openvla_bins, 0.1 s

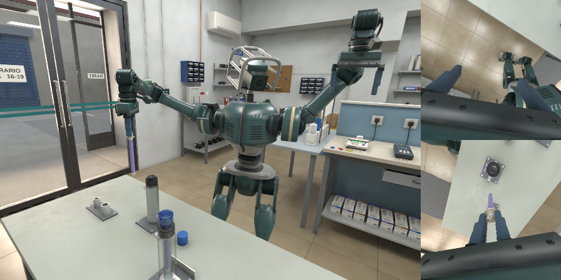R -316 -29 858, -3 96 26, 0 26 -96, 17. L 472 -164 721, -2 96 26, -92 -12 37, 110. Base. Camera 593, 2 -96 -26

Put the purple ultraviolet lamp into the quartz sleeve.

144 124 122 128 128 128 26 128 128 128 128 128 128 255 128 128 128
